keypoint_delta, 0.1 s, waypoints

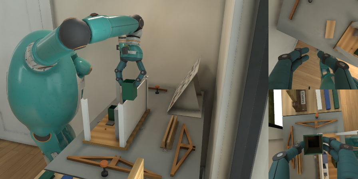R -22 295 862, -9 94 -32, -94 2 33, 43, tips 0 -30 145, 12 30 146, -12 30 146. L -73 375 1450, 1 100 0, 10 0 -100, 22, tips 0 20 146, 12 -19 146, -12 -19 146. Base. Camera 584, 0 35 94, 100 1 0

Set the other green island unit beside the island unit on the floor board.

R442520589482501505510499499t500516495i500487497m500486497 L499500500502501496502500505t500500500i500500500m500501500 B500500500
